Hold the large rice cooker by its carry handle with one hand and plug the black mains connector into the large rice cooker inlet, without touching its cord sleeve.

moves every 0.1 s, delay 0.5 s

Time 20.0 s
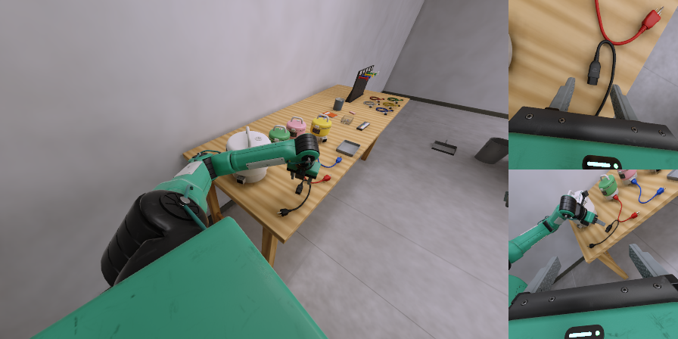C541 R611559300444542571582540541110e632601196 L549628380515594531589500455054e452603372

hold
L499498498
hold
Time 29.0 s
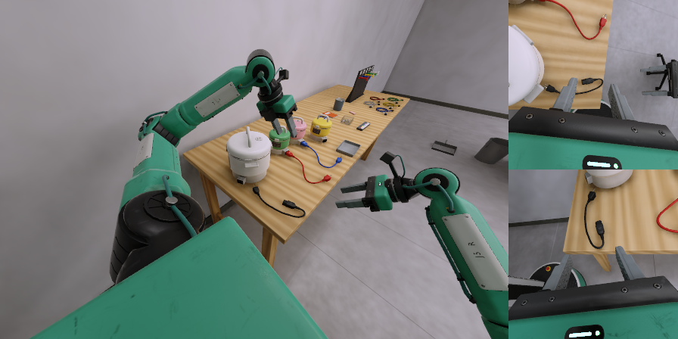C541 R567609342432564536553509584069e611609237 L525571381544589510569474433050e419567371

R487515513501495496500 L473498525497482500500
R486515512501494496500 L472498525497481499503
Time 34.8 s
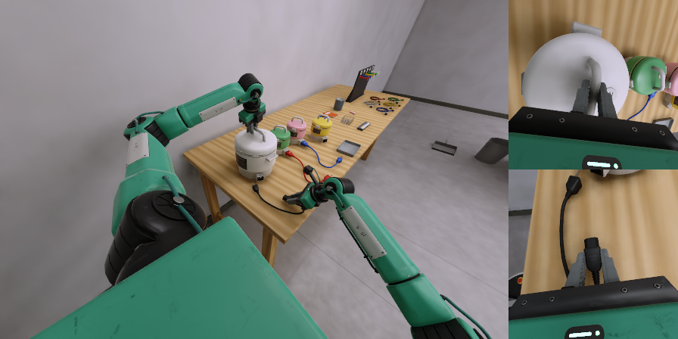C541 R537640366448574543564500577023e590614253 L500596426503594533566473570014e417569369

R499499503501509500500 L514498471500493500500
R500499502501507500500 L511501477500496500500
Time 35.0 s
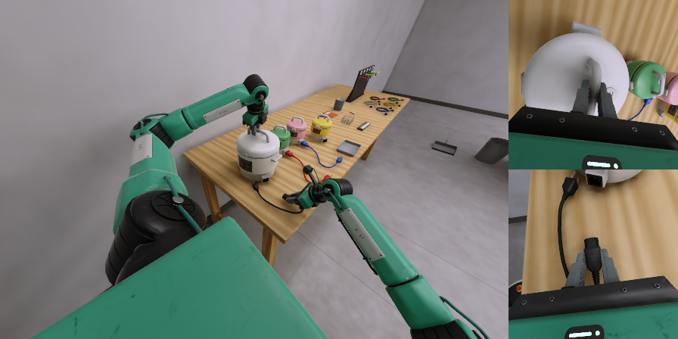C541 R537640367451573547570500572023e590615252 L503596421499594533556473578014e420571370

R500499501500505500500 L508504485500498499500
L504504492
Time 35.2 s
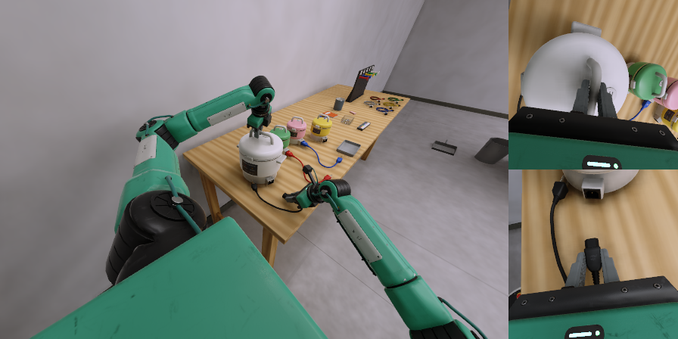C541 R537640368455574551575500566023e589615253 L506596415496594533549473583014e423573371

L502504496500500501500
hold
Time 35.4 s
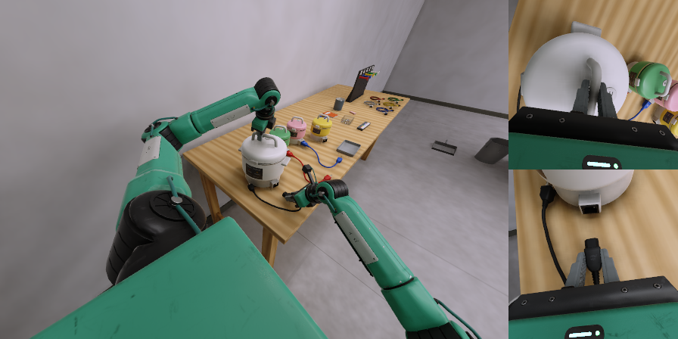C541 R537640369459573554580500560023e588616252 L508596410494594533544473586014e426574372

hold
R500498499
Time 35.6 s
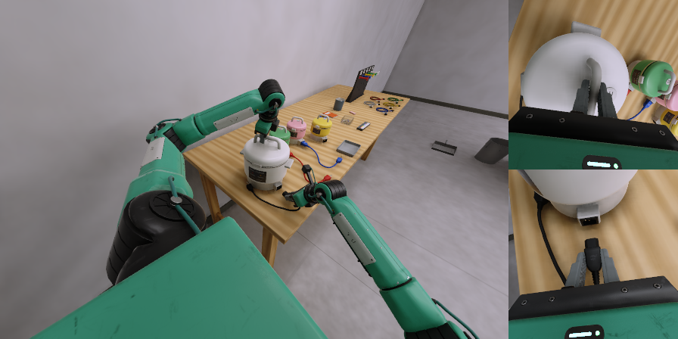C541 R537640370461573556582500557023e588617253 L510596407494594533542472587014e427575373

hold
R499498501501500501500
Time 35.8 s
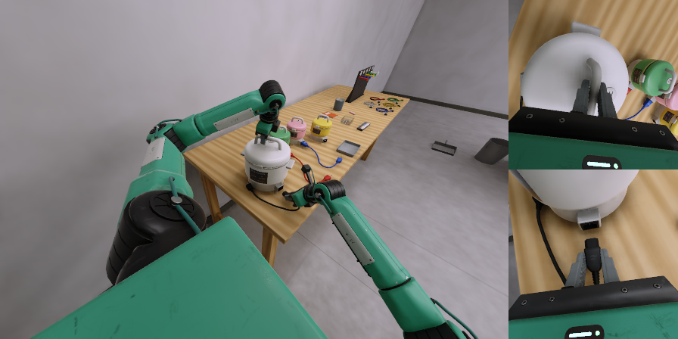C541 R537641370461573556582500557023e588617253 L511596407494594533541472587014e428576373

R497499504503500502500 L501505498
R495499506505501503500
R494498508507501504500
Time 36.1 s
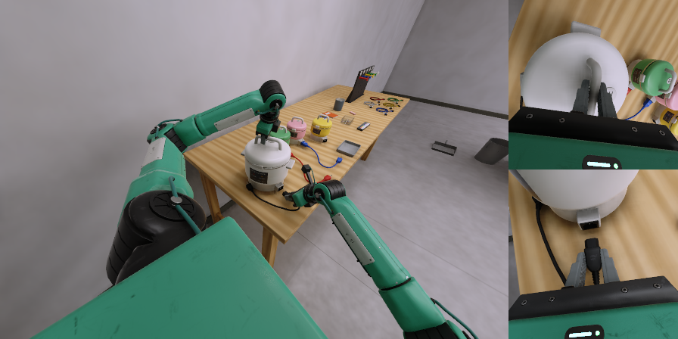C541 R537640370461573556582500557023e588617253 L511596407494594533541472587014e428576373

R494498509506500504500
R495499507
R496499506 L501506498
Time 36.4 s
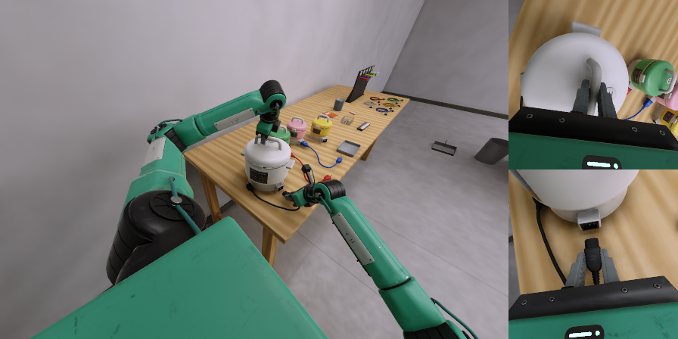C541 R537640371461573557582500557023e587617253 L511596407494594533541472587014e428576373

R496499505
R496499505 L501507498
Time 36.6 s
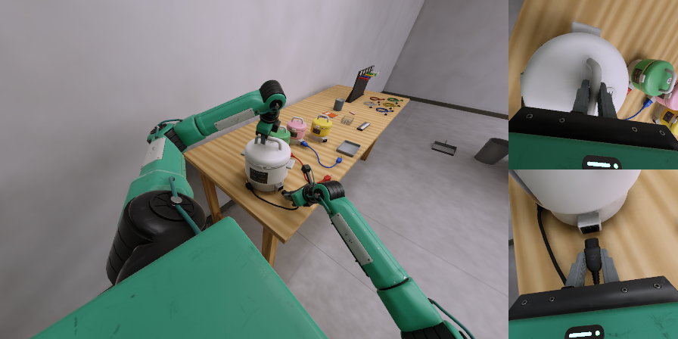C541 R536640372460569560583500556023e586618253 L511596407494594533541472587014e428576373

R495499506 L502508498
R494499507 L502510498
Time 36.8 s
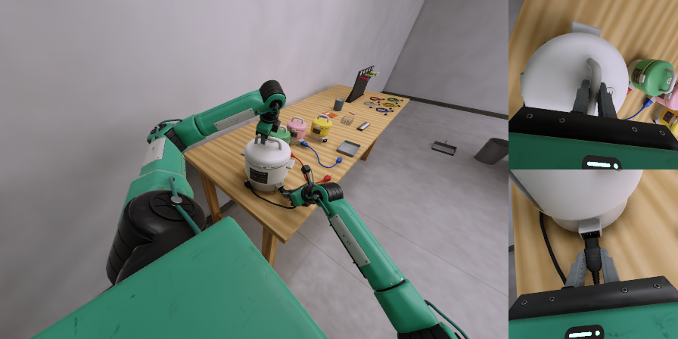C541 R534640375457566562582500557023e585619253 L511596407494594533541472587014e428576373

R493499509502501501500 L502511498
R493500509 L502512497
